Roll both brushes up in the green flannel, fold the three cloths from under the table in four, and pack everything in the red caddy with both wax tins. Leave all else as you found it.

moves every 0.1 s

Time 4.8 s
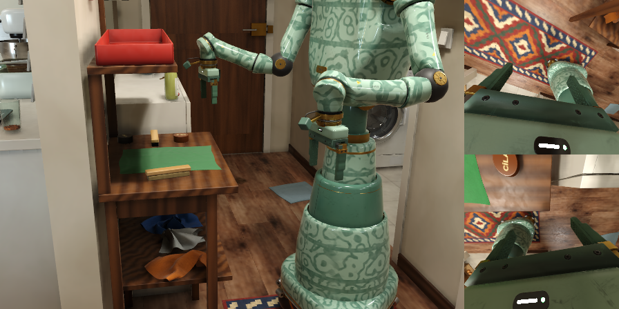C519 R474605729500600501461499592110e544568717 L560615550501600500461500592110e629562571

R500501500 L500501500
R501501500
R502501499 B502499498
R504501497500499500500 B505499496
R505502496 B507498495
R506502494500499500500 B509497494
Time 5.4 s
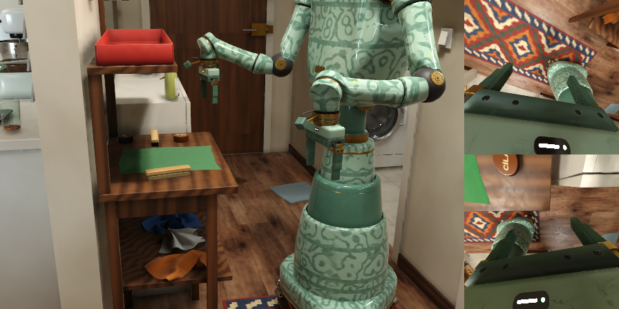C519 R474605729500600501461499592110e544569716 L558615551501600500462500592110e627562571

R508501493500498500500 B511496492
R509501493500498500500 B512496490
R510502493500498500500 B513496489
R511502492500498500500 B515496489
R512501491500497500500 B516495488
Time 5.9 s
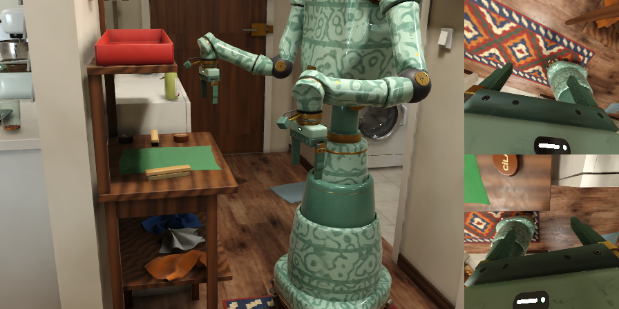C519 R475605729500600501461499592110e544570716 L547615552501600500465500594110e616562569

R511501490 B516495488
R511502491500498499500e510503502 B515495488
R511501492499498499500 B515495489
R511501492500497500500 B514495489
R510501492 B513496490
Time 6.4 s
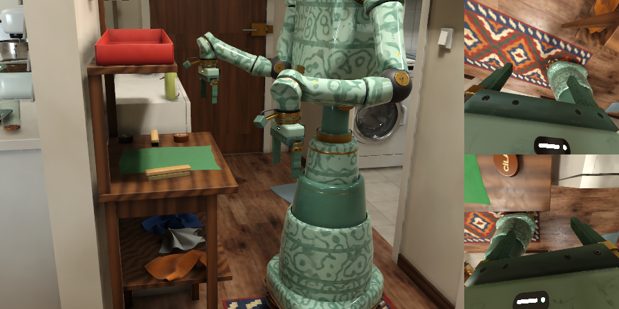C519 R474605729500600501461499592110e543572717 L533615554501600500469500595110e604562568

R509501493500498500500 B512496491
R508501494 B510497492
R506502496 B508498493
R505502497500499500500 B506498495
R504501498 B504499497
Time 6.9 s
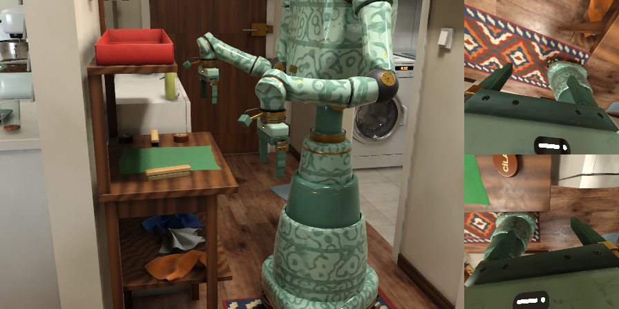C519 R474605729500600501461499592110e543573717 L525615555501600500472500596110e596562568

hold
hold
hold
R500503498500497500500 L498502504
R499504495500493500495 L496502507500499500495
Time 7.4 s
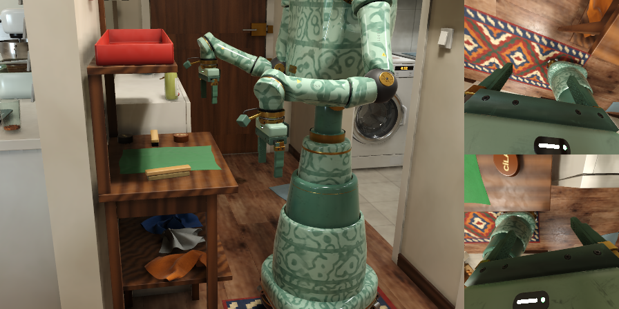C519 R474605728500600501459499591110e543573717 L524615556501600500472500596110e595562568

R499505493500490500500 L494502510
R499505493500489500497 L494503511500498500497
R499506492500488500500 L494504513
R499507491500487500496 L493504514500498500496
R499507490500486500500 L492503514
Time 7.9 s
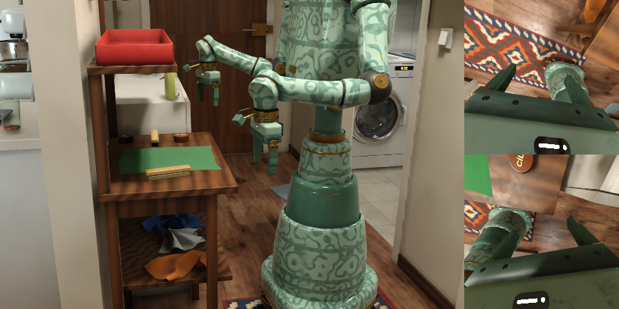C519 R474608724500600501442499581098e544573716 L521616562501600500469500595098e592563571

R499507490500485500496 L492503515500498500496
R499508490500484500500e501501504 L492503515500498500500
R499508489499484500496 L491504517500498501496
R499508489499483501500 L491504518500498501500
R499508488500483501495 L490504517500498500495
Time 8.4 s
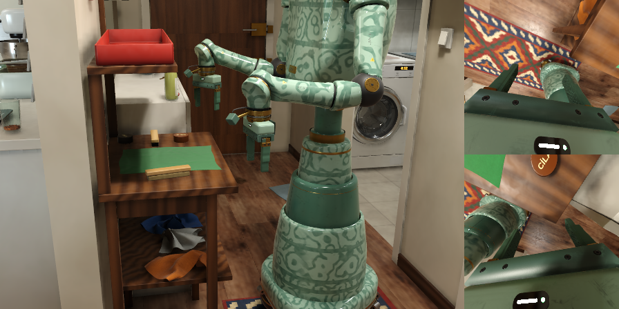C519 R473611719500600500421499561090e544573716 L516618570500600500466500594090e588566575

R499508488500483500500 L490504517500498500500
R498508488500483500496 L490504517500498500496
R498508488500482500500 L491504519500498500500
R498508488500482500495e498500504 L491504518500498500496
R498508488500483500500e498500505 L490504518500498500500
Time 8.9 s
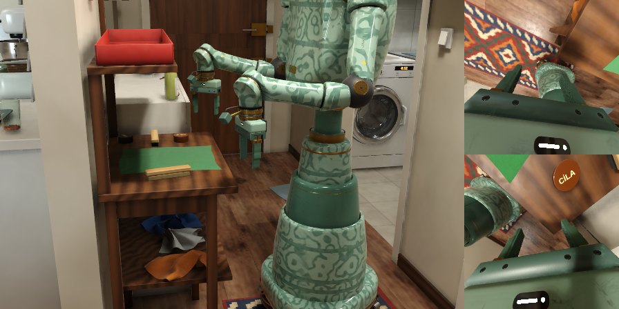C519 R472615713500600501406500533076e544573717 L511619579501600500462500593077e583568580

R499508489499483500496 L490504518500498500495
R499507489499483500500 L491504517500498501500
R499507489500483501496 L491504517500498501497
R498507489500484501500 L491503516500498500500
R499507489500485500497 L492503515500498500496
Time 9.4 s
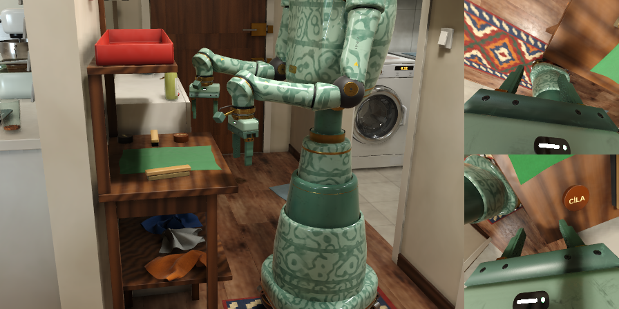C519 R471619707500600500400500503068e543573717 L506621588500600500459500591069e578569586

R498506490500486500500 L492504514500498500500
R499506491500487500497 L492504514
R499506492499488500500 L493503513500498501500
R499506492499488500500 L495503512500498500495
R499505493500489500500 L495502511
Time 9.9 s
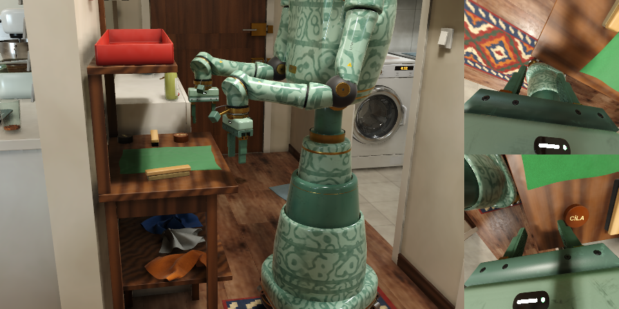C519 R470621702500600500402500479062e541572717 L502622595500600500456500590060e574570590

R500504494500492500500e498500504 L495502509500499500500
R500503497500495500500 L497502505
R500502499500498501497
R500501500500500501497
hold
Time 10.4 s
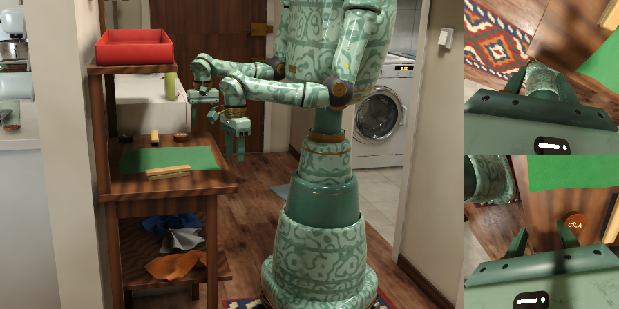C519 R470622701500600500404500471059e541572717 L501622598500600500455500589060e573570592

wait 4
R500502500 L500502500
hold
hold
hold
B502499498
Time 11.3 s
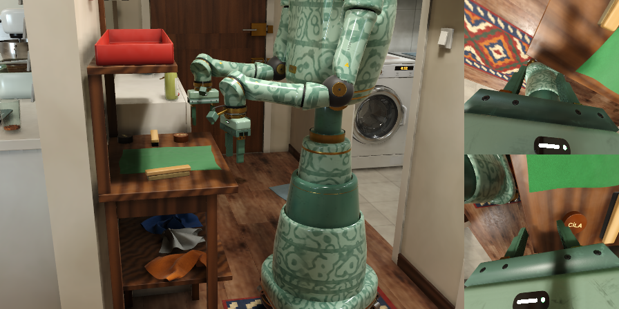C519 R470622701500600500404500471059e541572717 L501623597500600500455501589060e573570591

B507497494
B514495489
B520493485
R499502500 B524491481
B526489479
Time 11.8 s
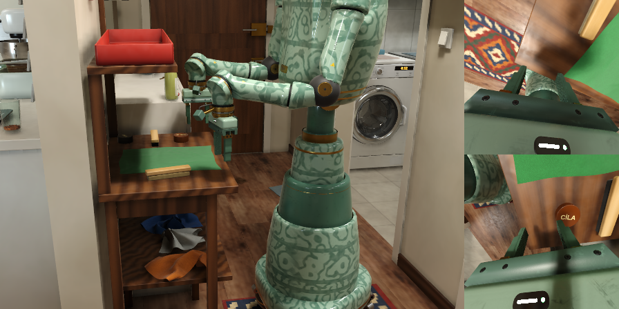C519 R463622706499600500403500476059e535572720 L490623602500600500459500591060e561570593

B525490479
B522491482
B517494487
B510496492
R501500500500500500500
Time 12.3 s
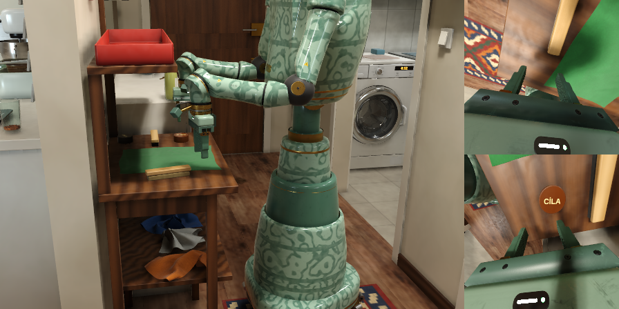C519 R455623714500600500402500481059e527572723 L475623608500600499464501593060e546570595

hold
hold
hold
hold
hold
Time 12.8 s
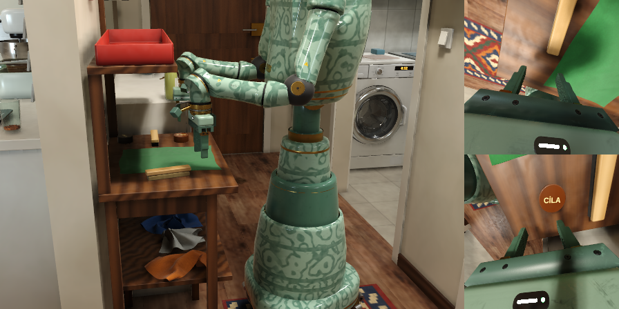C519 R455622714500600500402500481059e527572724 L475623608500600500464500593060e546570595

R501501500
hold
hold
hold
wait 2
R500500500e499505503 Le500505501
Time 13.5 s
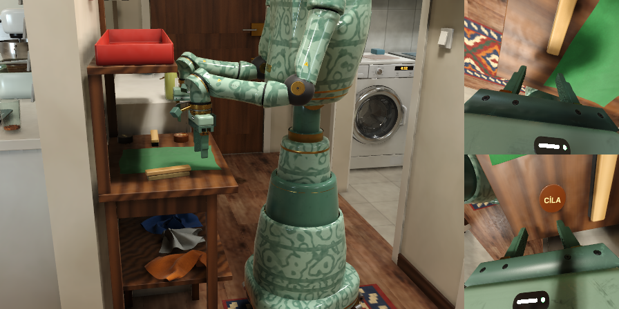C519 R455622714500600500402500481059e527572724 L475623608500600500464500593060e546570595

Re499508504 L500500500
Re498510505 Le500510501
Re498509505 Le499510501
Re497511506 Le499511502
Re496513507 Le499513502
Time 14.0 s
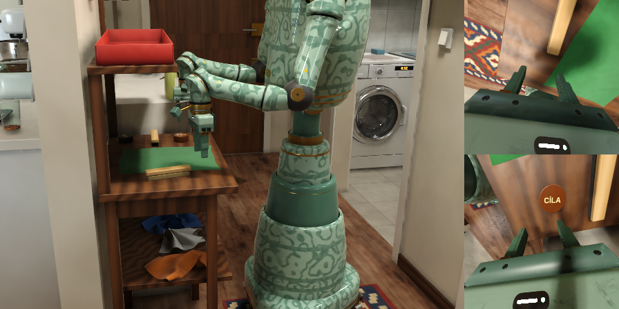C519 R455622714500600500402500481059e526577726 L475622608500600500464500593060e546575596

Re496514508 Le498515503
Re495516510 Le498517504
Re493516512 Le497518505
Re492517513 Le496519506
R500500501e490517515 Le495520507
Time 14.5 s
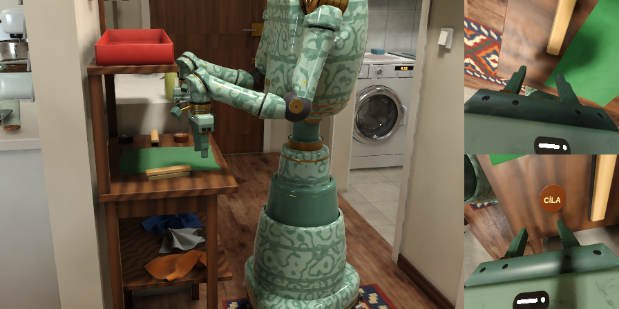C519 R455622714499600500402500481059e524585730 L475622608500600500464500593060e545583598

Re489517518 L501501500e495521509
Re487517521 Le494522512
R500501500e484516523 Le492522510
Re482514526 L499501500e490518488
Re479511531 L499501500e487510461
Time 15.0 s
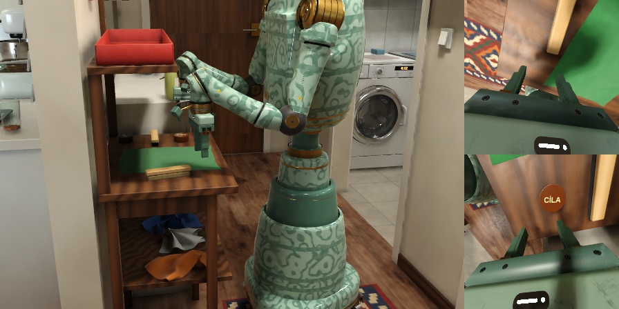C519 R455622714499600501402499481059e517594741 L475622609500600500464500593060e542594599

Re476507536 Le484505449
Re474504538 Le483502451
Re474502534 Le483500457
R500501500e476501528 Le483498463
Re478501524 Le483498468
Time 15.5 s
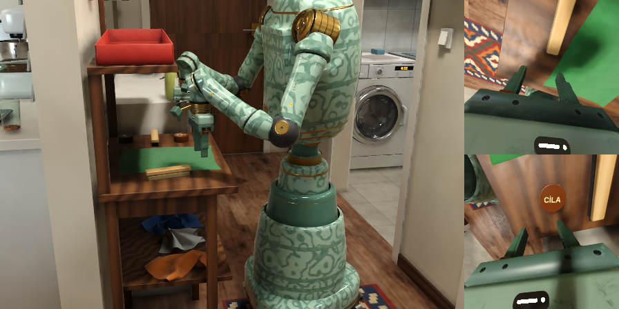C519 R455622714499600501402499482059e505597757 L475622608499600499464501593060e534596578

R501501500e479501520 L501502500e483498472
Re481501517 Le484498476
R500502500e483501514 Le485498479
R500502500500499500500e484501512 Le487498482
Re485501510 Le488499485
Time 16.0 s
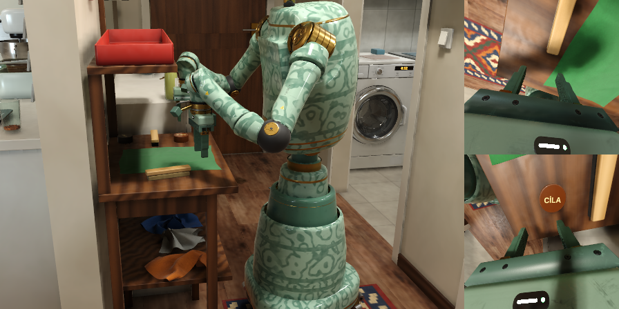C519 R455622714499600501402499481059e496598765 L475622608500600499464501593060e526596566

Re487501509 Le489499487
Re489501507 Le490499489
Re491500506 L501502501e492499491
Re492500505 Le493499493
R500502501
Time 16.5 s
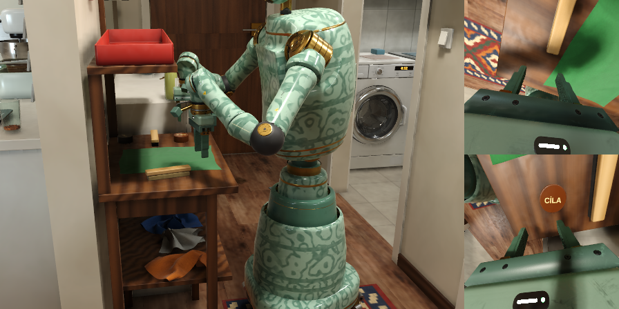C519 R455622714499600501402499481059e490599769 L475622608500600499464501593060e522596561

Re496500503 Le496499496
hold
hold
hold
hold
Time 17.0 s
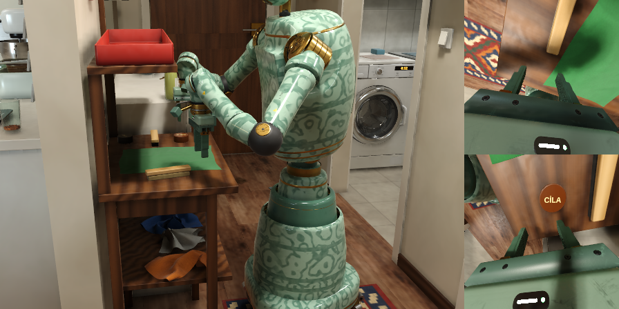C519 R455622714499600501402499481059e490599769 L475622608500600499464501593060e521596560

R499508499 L499504500
R497514498499500499497 L498506500
R494516497 L497507500e499501500
R492514496 L497507501500499500497e499500499
R489511494 L496508501e499501501
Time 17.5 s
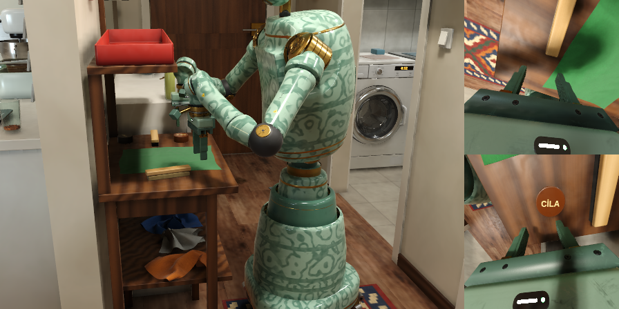C519 R452628713500600500402500481056e491603766 L474625609500600499464501593057e521597561

R485507493 L496508501e500502502
R481504490 L495508501501500500500e500502502
R478503489 L494507501e499501502
R477503488 L493506500e497500502
R477502488 L493506500e496499501
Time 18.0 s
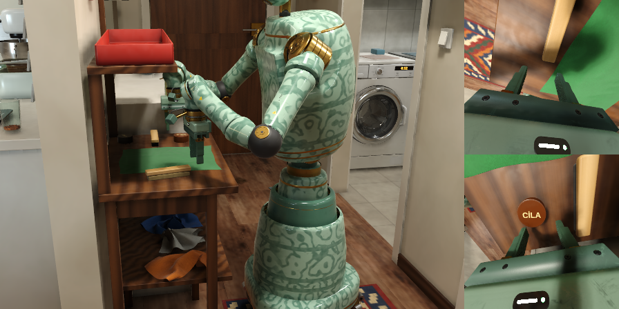C519 R442630708501600500402501481056e486603758 L471628609501600500463500593057e521598563

R478502488 L493505500e496499501
R478502488 L493505501e496498502
R479501489 L492504501e495497502
R481501489 L492504501e495497501
R482501490 L492503500e495497500
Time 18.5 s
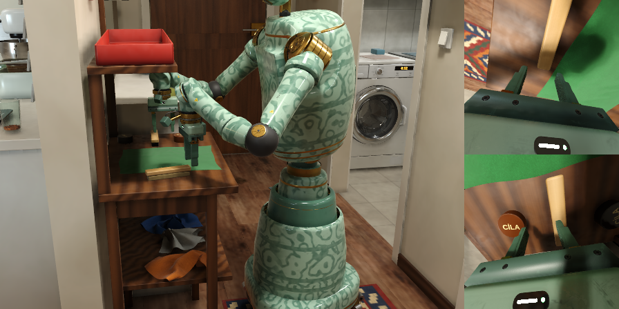C519 R431630702501600500402501481056e480601749 L467630609501600500463500593057e518598564

R484501491e492499482 L493503500e495496499
R486500492 L494502500e495495499
R490501493 L495502500e496495498
R494501496
hold
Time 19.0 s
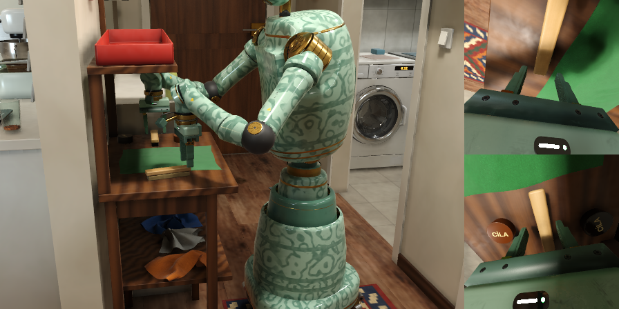C519 R425630698501600500402501481056e477600742 L464631609501600500463500593057e516596564

hold
hold
R500505500 L500506500
R500511500 L500511501
R500515500 L500514501500499501500
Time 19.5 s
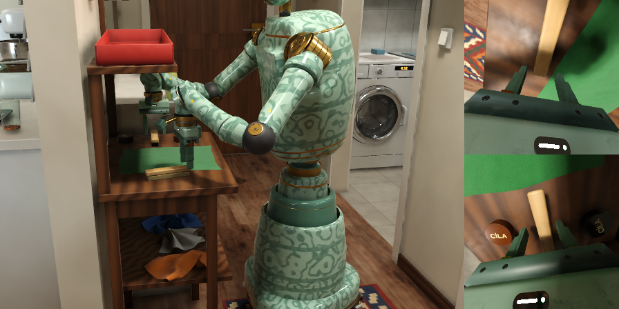C519 R424632698500600500402500481056e478602741 L464633609501600500463500593057e517597564

R500515501e508510491 L500515500
R501512501e508509491 L500513500
R501509500e505506495 L500509501
R500505500501500501500 L500505501
R500503500
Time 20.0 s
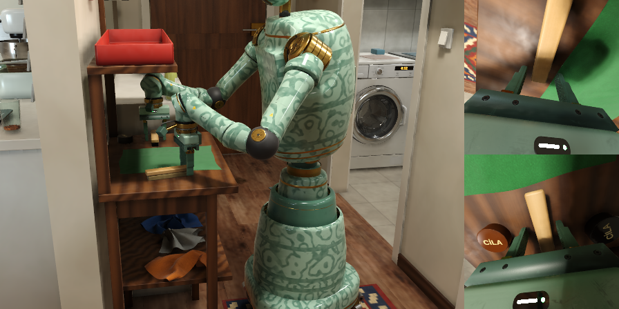C519 R424638698500600500402500481056e481605738 L463638610500600500463500593057e519601567

hold
R501501500500500500477 L501500500500500500477
hold
L500501500
hold
hold
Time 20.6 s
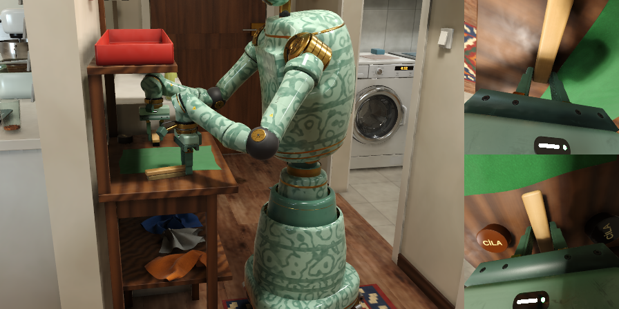C519 R424638698500600500402500481033e481605738 L463638610500600500463500593034e519601567

R500501500500500500481 L501501500500500500480
hold
hold
hold
R500501500500500500490 L500501500500500500490
R500501500500500500490 L500501500500500500490
R501501500500500500490 L500501500500500500490
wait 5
R500499500 L500499500
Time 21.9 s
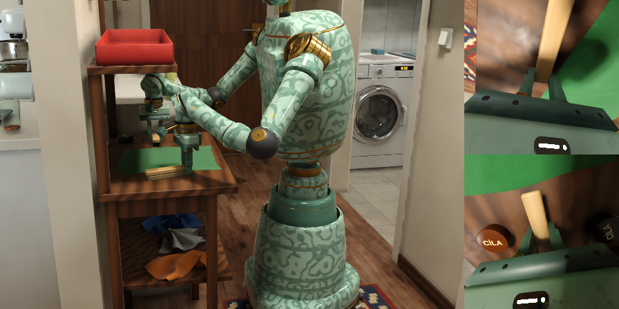C519 R425638698500600500402500481027e481605738 L464638610500600500463500593027e519601567

R500498500 L501498500500501500500
R500497500 L501497499
R500497500 L501497499
R500497500 L500496500500501500500
R501497500 L500496500500502500500
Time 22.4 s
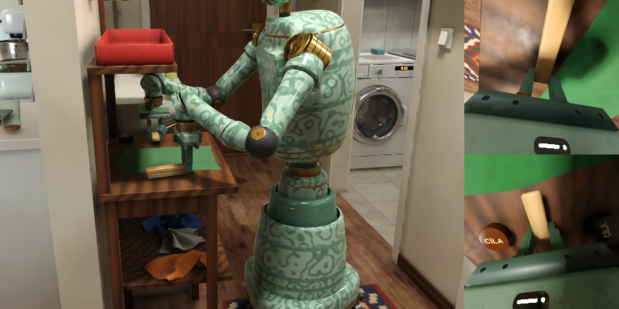C519 R424636698500600500402500481027e480605738 L464636609500600500464500593027e519600566

R501496499 L501496500
R500496499 L501497500500501501500
R500497499 L501497500500502500500
R501498499 L501498499500502500500
R501498498 L500498499499503500500
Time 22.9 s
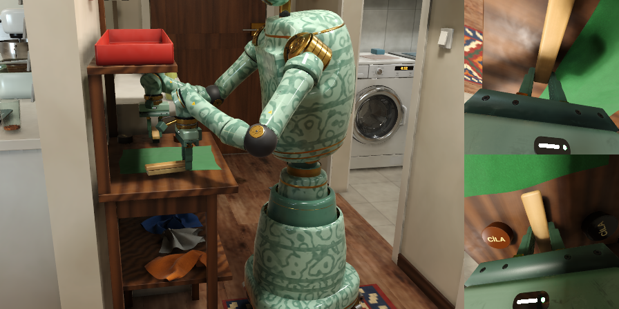C519 R424634698500600500402500481027e479604738 L464634609500600500467500594027e518598565

R501499498 L500499499499505500500e499500502
R501499496 L500499500500510500500
R501500495 L501500500500513500500e499498498
R501500492 L501500500500515500500e497493494
R501500490 L500500500500516500500
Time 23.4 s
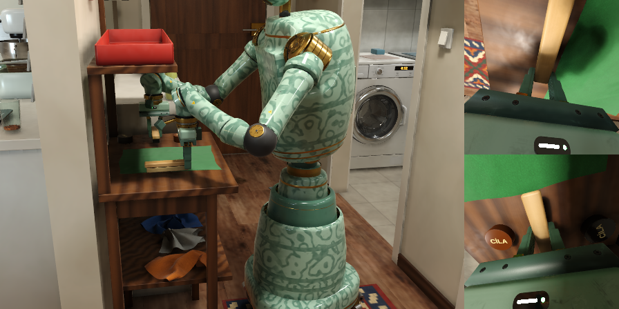C519 R425633696500600500402500481027e478603737 L464633609500600500482500598027e517598564

R502499488 L500499500500516501500
R503499486 L501500500500516500500
R503499484 L501500500500517500500
R503500483 L500500500500517500500
R503500483 L500500500500517500500
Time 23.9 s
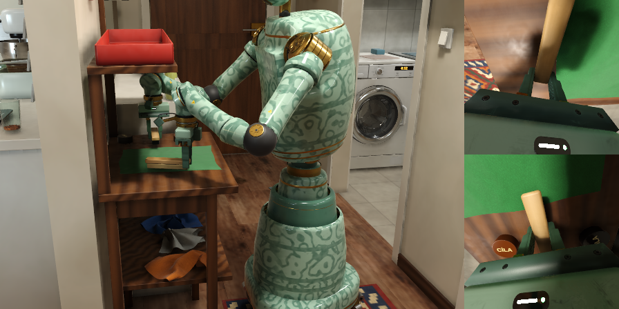C519 R426633688500600500402500481027e478603732 L464633609500600500515500599027e518598564

R503500482 L500500500499517500500e498495497
R503500481 L500500500499517501500
R503500481 L501500500500517501500
R503500482 L501501500500517500500
R503500483e498498490 L500501500500517500500
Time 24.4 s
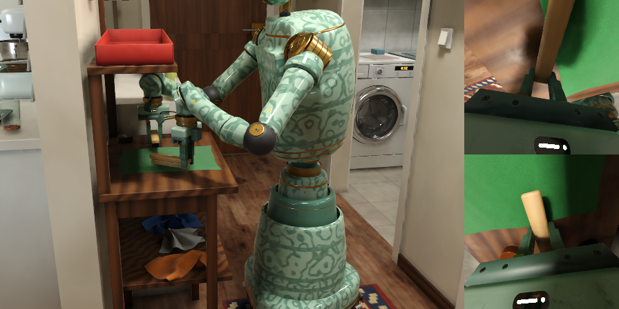C519 R427633678500600500402500481027e477602724 L464632609500600500545501589027e518597564

R503501484e498498490 L500501500500516500500
R502501485e499498490 L501501500500515500500e499498498
R503500485 L500500500500515500500e498493496
R503501486 L500500500500514500500
R503501486499500501500 L500501501500514500500
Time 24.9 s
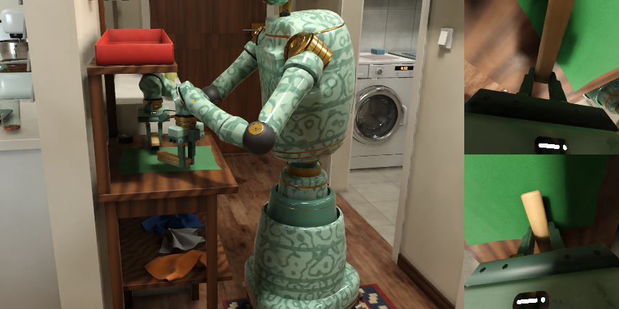C519 R428633670500600500402500481027e477601718 L464632609500600500568500574027e517596564

R502502486 L501501501500513500500
R503502486 L500501501500513500500
R503501487 L500501501500513501500
R502502487 L500501501500513501500
R502502487 L500501501500512500500
